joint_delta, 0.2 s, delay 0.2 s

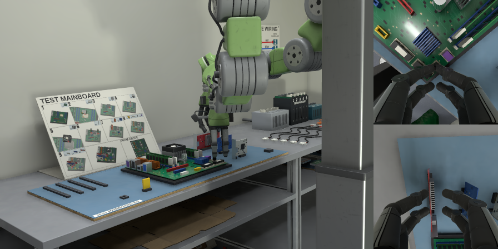R joints 9 33 35 29 139 120 -51, 645 -290 951, 0 0 -100, -100 -2 0, 23, tips 19 -20 147, 18 19 147, -18 19 147, -18 -20 147. L joints -41 1 56 45 135 127 -49, 440 -110 918, 0 0 -100, 72 -69 0, 1, tips 18 7 147, 18 -10 147, -18 -9 147, -18 9 147. Torso joints 787. Base. Camera -551 967 1258, 72 -68 -16, -69 -72 -4

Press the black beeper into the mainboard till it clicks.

R500506494497502496502499t500501500i500500500m500500500r500500500 L499499480507514473512499t500489496i500515494m500514494r500486494
